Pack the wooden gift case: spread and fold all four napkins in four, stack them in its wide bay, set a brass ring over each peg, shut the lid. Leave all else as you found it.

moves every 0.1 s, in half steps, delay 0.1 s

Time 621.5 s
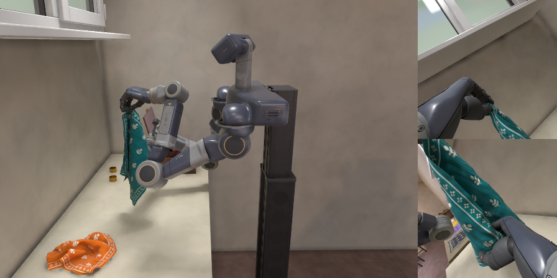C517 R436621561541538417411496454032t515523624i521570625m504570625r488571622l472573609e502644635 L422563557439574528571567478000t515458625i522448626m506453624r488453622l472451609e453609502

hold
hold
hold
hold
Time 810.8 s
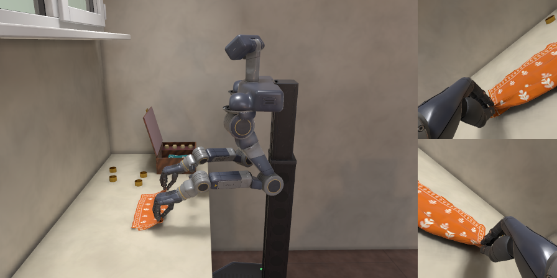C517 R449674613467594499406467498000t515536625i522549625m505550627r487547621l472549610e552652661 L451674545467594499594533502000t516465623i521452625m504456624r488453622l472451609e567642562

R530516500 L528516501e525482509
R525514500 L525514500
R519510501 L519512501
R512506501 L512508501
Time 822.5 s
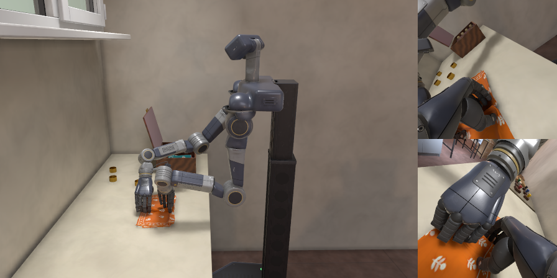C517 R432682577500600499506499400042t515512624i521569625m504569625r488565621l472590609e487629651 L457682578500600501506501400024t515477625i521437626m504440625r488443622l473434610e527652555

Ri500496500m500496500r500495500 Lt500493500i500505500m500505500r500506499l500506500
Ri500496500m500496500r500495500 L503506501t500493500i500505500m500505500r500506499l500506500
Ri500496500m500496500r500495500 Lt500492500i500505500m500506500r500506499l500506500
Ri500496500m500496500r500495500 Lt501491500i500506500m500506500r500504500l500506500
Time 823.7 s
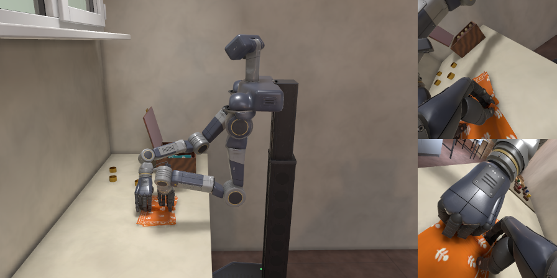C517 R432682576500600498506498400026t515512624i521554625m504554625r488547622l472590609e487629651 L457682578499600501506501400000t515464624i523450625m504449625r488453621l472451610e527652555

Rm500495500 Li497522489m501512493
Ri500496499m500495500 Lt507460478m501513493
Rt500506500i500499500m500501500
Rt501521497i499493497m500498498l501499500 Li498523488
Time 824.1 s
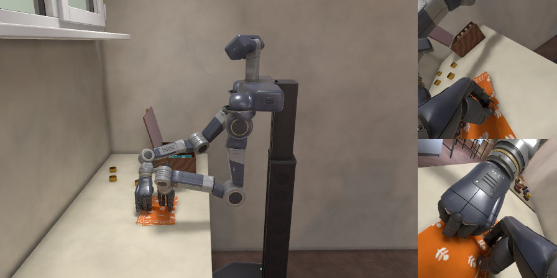C517 R432682577500600499506499400020t515513624i521549625m504548625r488547622l472590609e487629651 L457682578500600501506501400000t514463624i520449626m507449625r488453622l472451610e527652555

Rt503536491i498486493m501494496
Rt504544485i498481490m501490495l500498501 Lm496512494
Ri498483492m501490496l500497501
Rm501490496
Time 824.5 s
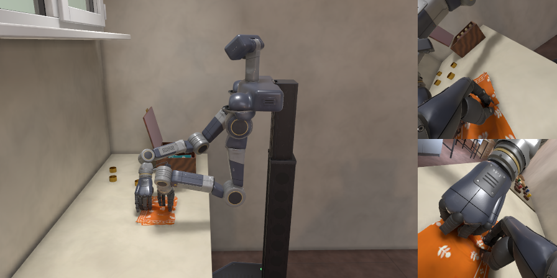C517 R432683577500600499506499400000t516530622i521545623m504546623r488547622l472589609e487629651 L456682578500600501506501400000t515464624i521449626m509449625r488453622l472451610e527652555

Rt503533486i497481490l500499500
Rt504535485
Rt504536484
Rl500499500
hold
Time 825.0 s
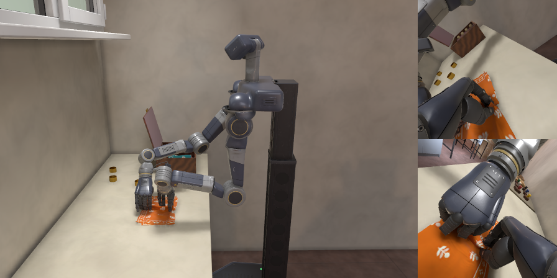C517 R432682577500600498506498400000t516531623i521545624m504545625r488547622l472585610e487629651 L457682578499600501506501400000t514464624i521449626m508449625r488453622l472451610e527652555

hold
Rl500499500
hold
Rt504536483
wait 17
R501498502 L504498500
R501490502 L504490500
R501476502 L503478501
R503464501 L503466501500502500500
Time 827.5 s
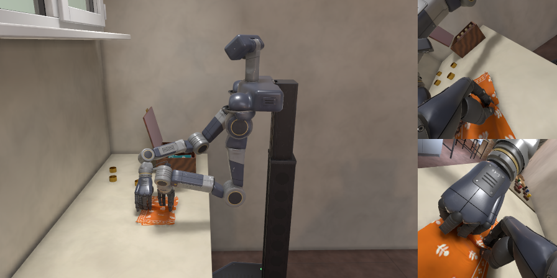C517 R432681577500600499506499400000t516531623i521545624m504545625r488547622l472585610e487629652 L457681578500600501506501400000t515464624i521450626m509449626r488453622l472451610e526653555

R504456503 L504456503
R504452503500502500500 L505452502
R504450503 L505450502
R504450503e487486509 L504450503500502500500
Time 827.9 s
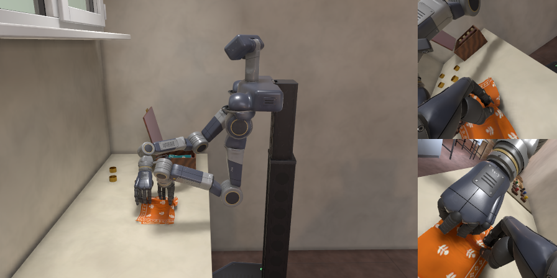C517 R433671577500600498505498400000t516531623i521545624m504545625r488547622l472585610e486628653 L457671578500600501505501400000t515464624i521450626m509449626r488453622l472451610e523652555

R504450503 L504452503
R504450503 L505452504
R505452504500502500500 L505450504e471496479
R505450504 L505450504e471494454
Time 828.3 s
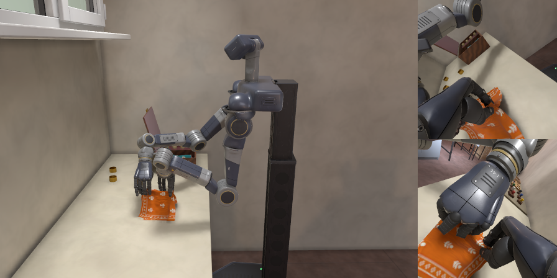C517 R433661577500600498505498400000t516531623i521545624m504545625r488547622l472585610e484625655 L458661578500600501504501400000t515464624i521450626m509449626r488453622l472451610e517651553

R506450503 L506452503500502500500e471490445
R506452503 L506452503e469488446
R507452505 L507452505e466486450
R506450506500502500500 L508452507e465482455
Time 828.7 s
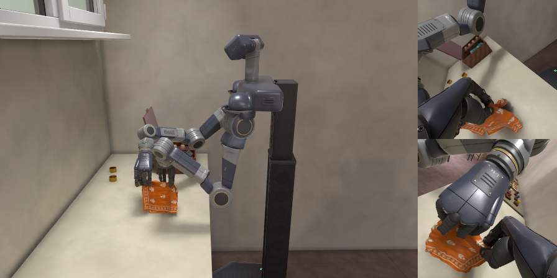C517 R434650578500600498504498400000t516531623i521545624m504545625r488547622l472585610e482623656 L458650579500600501503501400000t515464624i521450626m509449626r488453622l472451610e511649542

R506450506 L508452507e463480461
R508452507 L507452505e462478463
R507456505 L507456505500502500500e465478469
R507462505 L507462505e470480478
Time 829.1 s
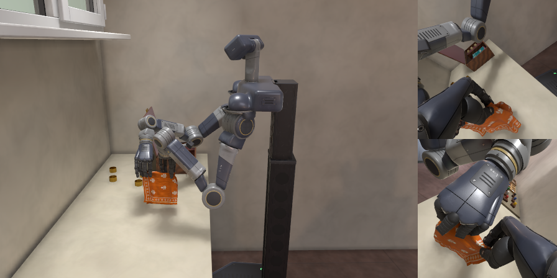C517 R435640579500600498503498400000t516531623i521545624m504545625r488547622l472585610e480620656 L460640580500600501503501400000t515464624i521450626m509449626r488453622l472451610e503644534

R506472503 L507472505e478484484
R505480504 L506482503e484490488
L504490503
hold
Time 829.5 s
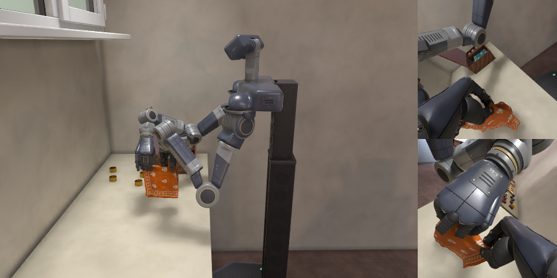C517 R436634580500600498503498400000t516531623i521546624m504545625r488547622l472585610e478618656 L461634580500600501502501400000t515464624i521450626m509449626r488453622l472451610e500642531

hold
R503498501
hold
hold
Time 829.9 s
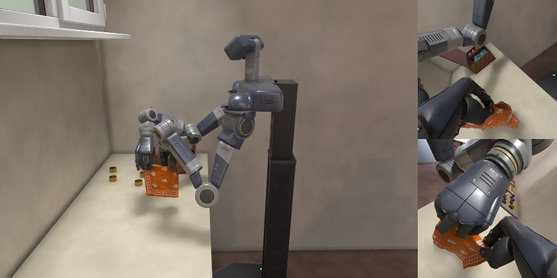C517 R436634580500600498503498400000t516531623i521546624m504545625r488547622l472585610e478618656 L461634581500600501502501400000t515464624i521450626m509449626r488453622l472451610e500642531

hold
hold
hold
B499494500
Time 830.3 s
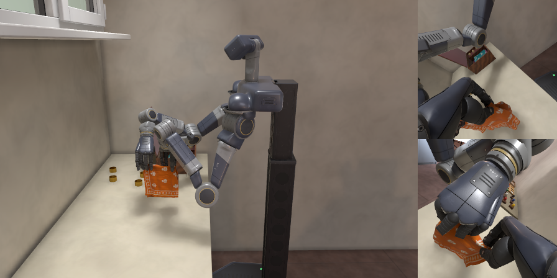C517 R436634580500600498503498400000t516531623i521546624m504545625r488547622l472585610e478618656 L461634580500600501502501400000t515464624i521450626m509449626r488453622l472451610e500642531

B497481499
B495465499
B494454498
B494450498
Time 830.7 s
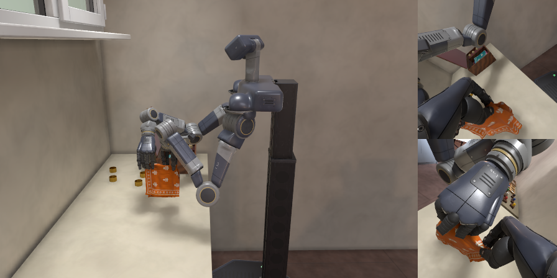C517 R438634589500600499503499400000t516531623i521546624m504545625r488547622l472585610e482618670 L463635590500600502502502400000t515464624i521450626m509449626r488453622l472451610e502642544

B494454498
B496466498
B498483499
hold
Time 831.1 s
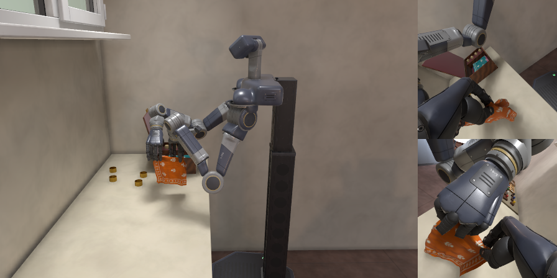C517 R443634610500600498502498400000t516531623i521546624m504545625r488547622l472585610e486618685 L468634611500600500501500400000t515464624i521450626m509449626r488453622l472451610e506642559

hold
hold
hold
hold
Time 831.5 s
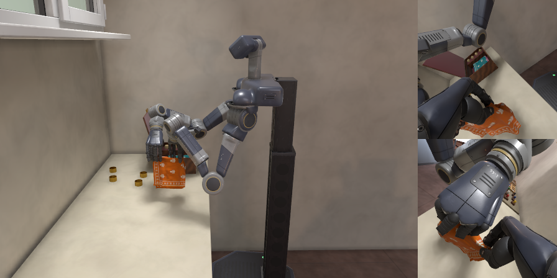C517 R442634607500600499502499400000t516531623i521546624m504545625r488547622l472585610e485618684 L467635607500600502502502400000t515464624i521450626m509449626r488453622l472451610e506642559

hold
hold
hold
hold
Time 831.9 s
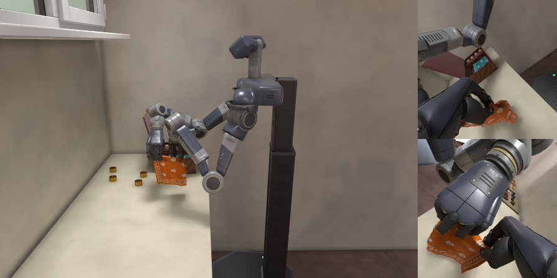C517 R442634608500600498502498400000t516531623i521546624m504545625r488547622l472585610e486618684 L467634609500600501502501400000t515464624i521450626m509449626r488453622l472451610e506642559

hold
hold
hold
hold
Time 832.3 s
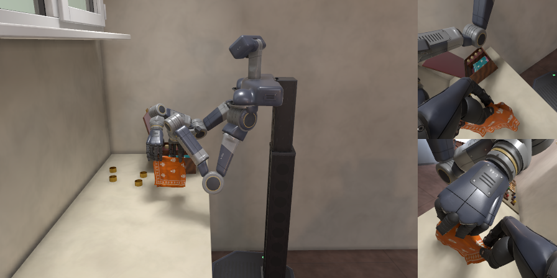C517 R442634608500600498502498400000t516531623i521546624m504545625r488547622l472585610e486618684 L467634609500600501502501400000t515464624i521450626m509449626r488453622l472451610e506642559

hold
hold
hold
hold
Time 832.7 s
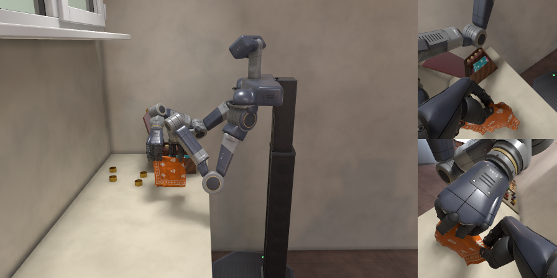C517 R442634608500600498502498400000t516531623i521546624m504545625r488547622l472585610e486618684 L467634609500600501502501400000t515464624i521450626m509449626r488453622l472451610e506642559

hold
hold
hold
hold
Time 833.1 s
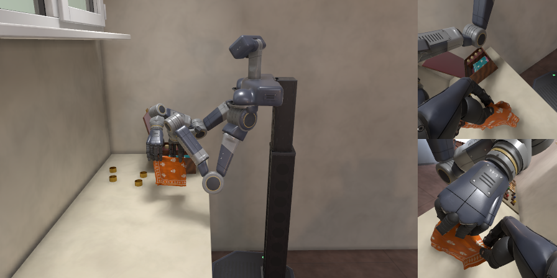C517 R442634608500600498502498400000t516531623i521546624m504545625r488547622l472585610e486618684 L467634609500600501502501400000t515464624i521450626m509449626r488453622l472451610e506642559

hold
hold
hold
hold
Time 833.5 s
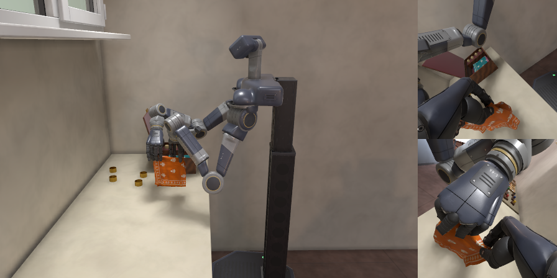C517 R442634608500600498502498400000t516531623i521546624m504545625r488547622l472585610e486618684 L467634609500600501502501400000t515464624i521450626m509449626r488453622l472451610e506642559

hold
hold
hold
hold
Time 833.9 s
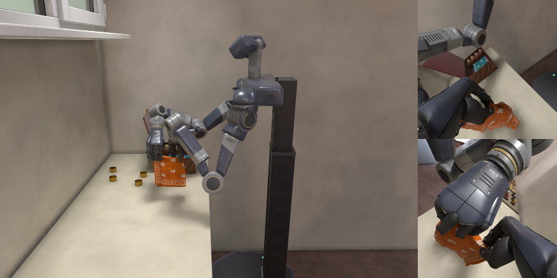C517 R442634608500600498502498400000t516531623i521546624m504545625r488547622l472585610e486618684 L467634609500600501502501400000t515464624i521450626m509449626r488453622l472451610e506642559

hold
hold
hold
hold
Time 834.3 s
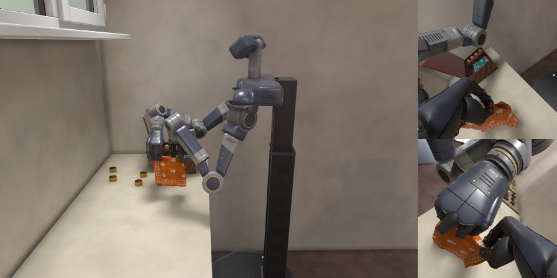C517 R442634608500600498502498400000t516531623i521546624m504545625r488547622l472585610e486618684 L467634609500600501502501400000t515464624i521450626m509449626r488453622l472451610e506642559

hold
R503498510 L503498510
R504500520 L504498520e493494495
R505500534 L505500534e489490488
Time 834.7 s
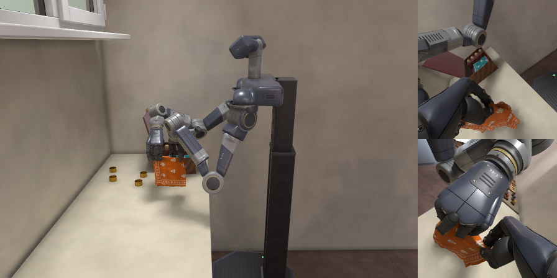C517 R442634609500600499502499400000t516531623i521546624m504545625r488547622l472585610e486619685 L467634610500600501502501400000t515464624i521450626m509449626r488453622l472451610e505642559

R506500545 L506500545e485488485
R506502554 L506500554e478482484
R504502559 L505502561e472478486
R503502562 L506502562e472482499
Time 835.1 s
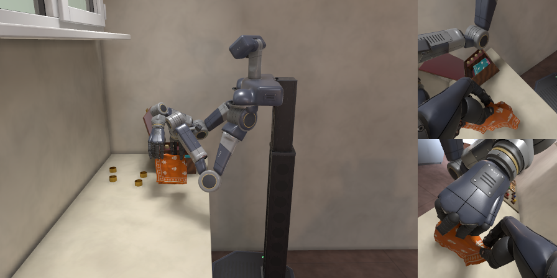C517 R443635621500600498502498400000t516531623i521546624m504545625r488547622l472585610e489622692 L468635622500600501502501400000t515464624i521450626m509449626r488453622l472451610e500638555

R503502562 L505502561e474490514
R505502561 L503504562e474494523
R505502561 L503504562
R503502562 L505502561500498500500
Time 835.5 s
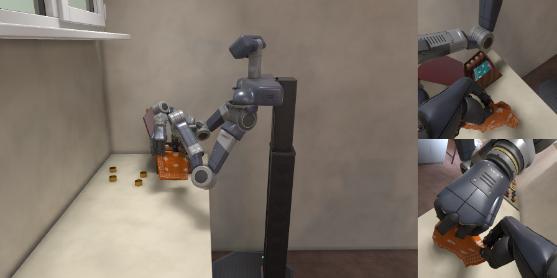C517 R443636632500600498502498400000t516531623i521546624m504545625r488547622l472585610e492625699 L468636633500600501502501400000t515464624i521450626m509449626r488453622l472451610e494636560

R505504561 L505502561
R504504559 L503504560
R503504560 L503504560
R500506559 L503504560
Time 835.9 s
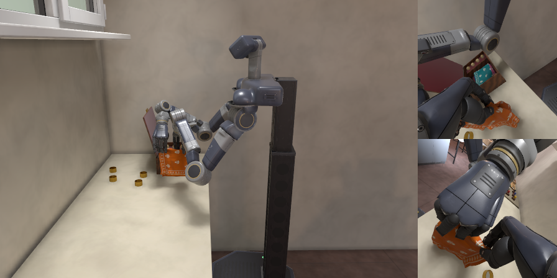C517 R443636646500600498502498400000t516531623i521546624m504545625r488547622l472585610e496627705 L468636647500600500502500400000t515464624i521450626m509449626r488453622l472451610e488633567

R500504559 L503504560
R503504560 L503506560
R503504560 L502506558
R500506559 L502504558
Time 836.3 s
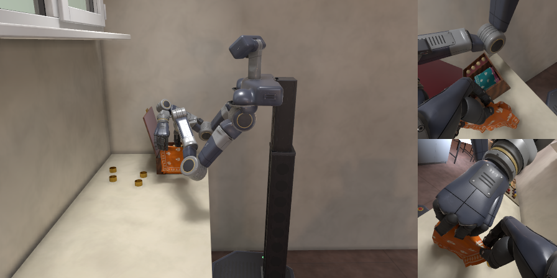C517 R443638659500600498502498400000t516531623i521546624m504545625r488547622l472585610e499628710 L468638660500600500502500400000t515464624i521450626m509449626r488453622l472451610e484631575

R500506559e510490536 L500504559
R502506558e513486545 L500506559
R502508558e513484545 L503508560
R501510556e514484543 L502510558
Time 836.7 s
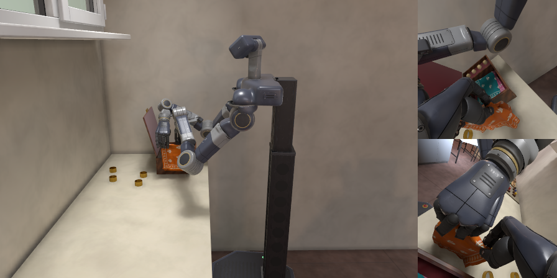C517 R443639672500600498502498400000t516531623i521546624m504545625r488547622l472585610e502626718 L468639673500600500502500400000t515464624i521450626m509449626r488453622l472451610e480627584

R501512556 L501512556
R501516556 L500516555
R500520555 L501520554
R501524552 L501526552
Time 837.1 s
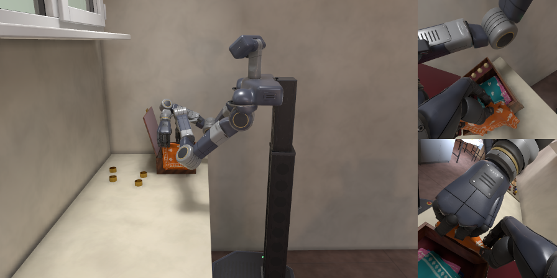C517 R443643685500600498502498400000t516531623i521546624m504545625r488547622l472585610e506626724 L468643686500600500502500400000t515464624i521450626m509449626r488453622l472451610e479624592

R501528549 L501528549
R501530549 L501530549
R500530547503498501500 L501528549
R500530547 L501528549
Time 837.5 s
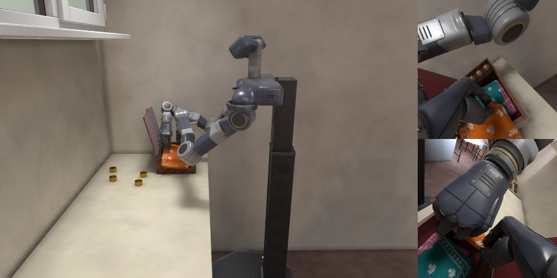C517 R442649696500600498502498400000t516531623i521546624m504545625r488547622l472585610e508626726 L467649698500600500502500400000t515464624i521450626m509449626r488453622l472451610e480623601

R501530549 L501530549
R501530549 L501530549
R500530547 L501530549
R499530548 L501530549
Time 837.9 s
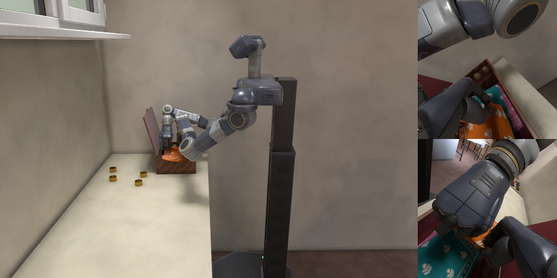C517 R442657708500600499503499400000t516531623i521546624m504545625r488547622l472585610e510626729 L467656709500600500502500400000t515464624i521450626m509449626r488453622l472451610e482620610

R500528547 L500530547
R501528540 L500530538
R501528531 L501528531
R501524520 L501524520
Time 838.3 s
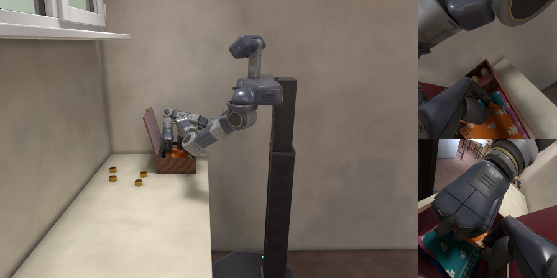C517 R442663718500600499503499400000t516531623i521546624m504545625r488547622l472585610e510624730 L467663719500600500502500400000t515464624i521450626m509449626r488453622l472451610e485618619

R502518512 L501518511
L502508504
hold
hold
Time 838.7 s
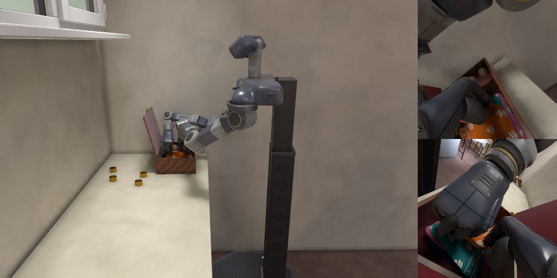C517 R442667720500600499503499400000t516531623i521546624m504545625r488547622l472585610e510624730 L467667722500600501502501400000t515464624i521450626m509449626r488453622l472451610e486617621

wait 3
R503498496 L503498496
L502498495
R503498496
hold
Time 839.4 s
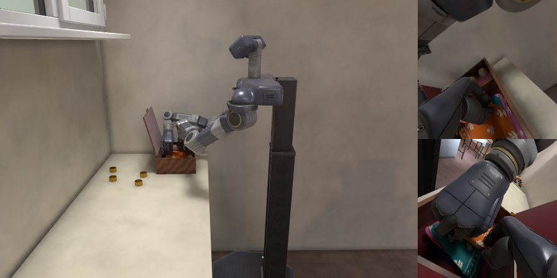C517 R442667720500600499503499400000t516531623i521546624m504545625r488547622l472585610e510624730 L467667722500600501502501400000t515464624i521450626m509449626r488453622l472451610e486617620

hold
R502500499 L504500498
L502502499
R502502499 L503502501
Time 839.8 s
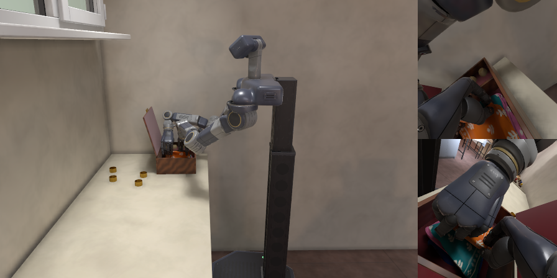C517 R442667720500600499503499400000t516531623i521546624m504545625r488547622l472585610e510624730 L467667722500600501502501400000t515464624i521450626m509449626r488453622l472451610e486617620

R502502499 L503502501
R503504501 L502502499
R501504502 L502502499
Re498492505 L502502499
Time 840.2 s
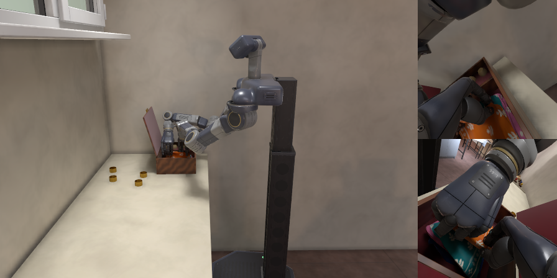C517 R442668721500600499503499400000t516531623i521546624m504545625r488547622l472585610e510624730 L467668722500600501502501400000t515464624i521450626m509449626r488453622l472451610e487617621

R502500499 L502502499
hold
hold
hold
Rt503533486i497483491m501492495r500501500l500498500 Lt505463481i498520490m496512494r500499500l500499500
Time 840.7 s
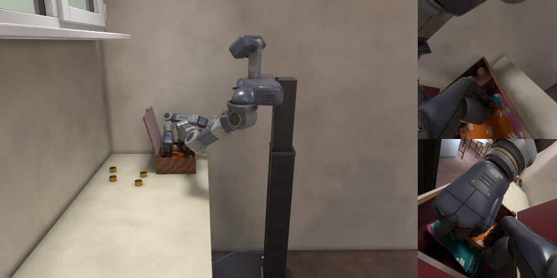C517 R442669721500600499503499400000t516531623i521546624m504545625r488547622l472585610e510624731 L467668722500600501502501400000t515464624i521450626m509449626r488453622l472451610e487617621

Rt501521493i499497498m500502498r499508501l500493501 Lt503478490i499508495m496502497r499492501l500496500
Rt500504500i500512501m500510499r500513501l499489501 Lt501499498i500490500m498491499r500488501l499486500
Rt499496501i500518501m499515500r500514500l500486500 Lt502508500i500488500m501485500r500486500l499484500
Rt499493502i500518501m500515501r501509499 Lt502512501i500486500m501487500r501491499l500488500
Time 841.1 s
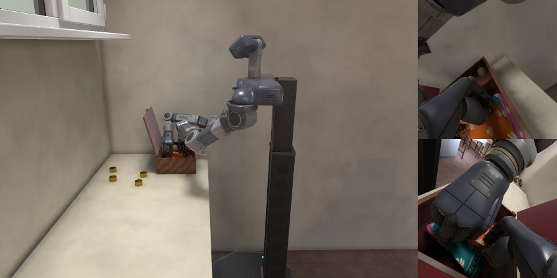C517 R442669721500600499503499400005t516535623i521555625m504555624r487558622l472574611e510624731 L467669722500600501502501400005t515462622i521443625m504441625r487442622l471440610e487617621

Ri500512500m500512501r500508499l501494499 Lm500492500r500492499l500493500
Ri500504500m500505501 Lt500504501i500496500m500498500l501496500
Ri500499500
Li500501500m500501500
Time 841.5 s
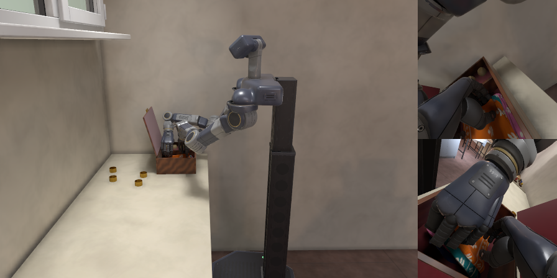C517 R442669721500600499503499400023t515528625i521566626m504565626r487566621l472568610e510624731 L467668722500600501502501400023t515472624i521434625m504434625r487434621l472432610e487617621

hold
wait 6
R502492499 L502492499
R502486499 L502486499
R501478497 L504478498
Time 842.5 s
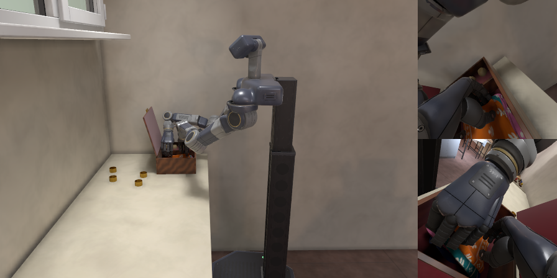C517 R442667721500600499503499400022t515528625i521565626m504565626r487566621l472568610e510623731 L467667723500600501502501400023t515472625i521434625m504434625r487434621l472432610e487617621

R503472496 L503472496
R503466496 L500466496
R504462498 L501462497
R502460499 L503460496
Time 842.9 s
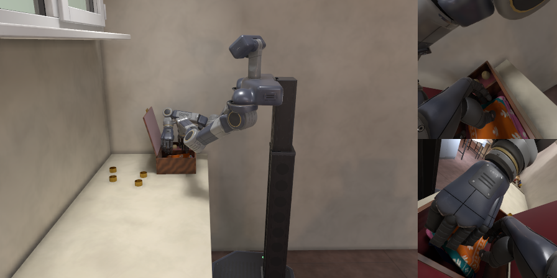C517 R442661721500600499503499400022t515528625i521565626m504565626r487566621l472568610e510622732 L467661722500600501502501400023t515472625i521434625m504434625r487434621l472432610e485615621

R502460499 L504460498
R501460497 L502460499
R503460496 L503460496e488482502
R503464496 L503464496e488482499
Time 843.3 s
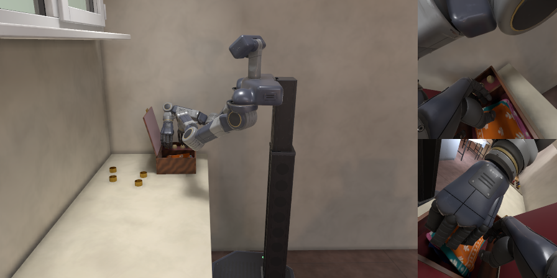C517 R442652721500600499503499400022t515528625i521565626m504565626r487566621l472568610e509620733 L467652723500600501502501400023t515472625i521434625m504434625r487434621l472432610e483612621

R503468496e496480514 L501470497
R501476497e500478516 L502476499
R502484499e499484512 L504482498
R504492498e498492505
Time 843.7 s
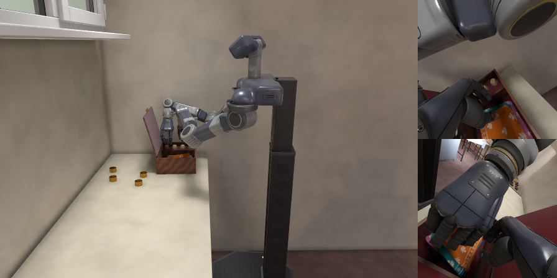C517 R441647721500600499503499400022t515528625i521565626m504565626r487566621l472568610e509616736 L467647723500600501502501400023t515472625i521434625m504434625r487434621l472432610e482610621

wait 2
L501498497
Rt500497500i500503500m500503500r500503500l500503500 L502498495t500504500i500496500m500496500r500496500l500496500
R503494496500504500500t500489500i500512500m500512500r500511500l500511500 L503494485t500512500i500488500m500488500r500488500l500488500
R505490493500506500500t500481500i500520500m500519500r500515501l499519500e504496507 L502490470500498500500t500513500i500487500m500487500r500488500l500487500
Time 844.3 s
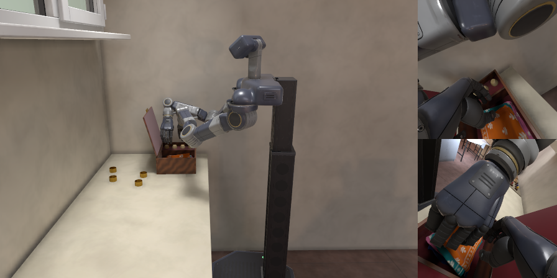C517 R442647721500600499503499400025t515526625i521567626m504567626r487568621l472569610e509616736 L467647722500600501502501400026t515474625i521433625m504432625r487432621l472430610e481611620

R505486488500508500500t500480500i500521500m500517500r500520500l500517500e510496510 L503482451500496500500r500490500
R508484485500512500500m500514499l501510499e512500510 L503476433500496500500l500496499
R508482480500516500500l501503499e514506504 L502474419500494500500
R507482476500518500500l500504499e513512500 L502474410500492500500
